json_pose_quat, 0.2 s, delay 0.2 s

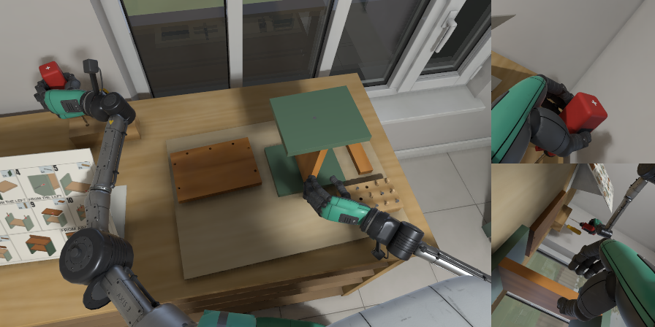R 466 23 143, 93 31 -20, -32 95 0, 45, tips 15 17 125, 21 77 126, 4 76 125, -12 77 122, -28 79 109. L 624 703 254, 77 57 -28, 58 -81 -7, 37, tips 19 -19 125, 20 -71 126, 4 -70 125, -13 -69 121, -27 -65 109. Base. Camera 77 178 880, 50 4 -87, 10 -100 1
{"right": {"position": [0.466, 0.023, 0.143], "rotation": [0.625, -0.125, 0.764, 0.099], "gripper": 0.045, "thumb": [0.015, 0.017, 0.125], "index": [0.021, 0.077, 0.126], "middle": [0.004, 0.076, 0.125], "ring": [-0.012, 0.077, 0.122], "little": [-0.028, 0.079, 0.109]}, "left": {"position": [0.624, 0.703, 0.254], "rotation": [0.210, -0.768, -0.221, -0.563], "gripper": 0.037, "thumb": [0.019, -0.019, 0.125], "index": [0.020, -0.071, 0.126], "middle": [0.004, -0.070, 0.125], "ring": [-0.013, -0.069, 0.121], "little": [-0.027, -0.065, 0.109]}, "base": [0.000, 0.000, 0.000]}

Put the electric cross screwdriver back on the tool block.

{"right": {"rotation": [0.624, -0.125, 0.765, 0.100], "little": [-0.028, 0.078, 0.109]}, "left": {"position": [0.624, 0.701, 0.241], "rotation": [0.215, -0.769, -0.216, -0.562], "gripper": 0.022, "thumb": [0.021, -0.036, 0.121], "index": [0.020, -0.061, 0.124], "middle": [0.004, -0.065, 0.124], "ring": [-0.013, -0.067, 0.122]}}
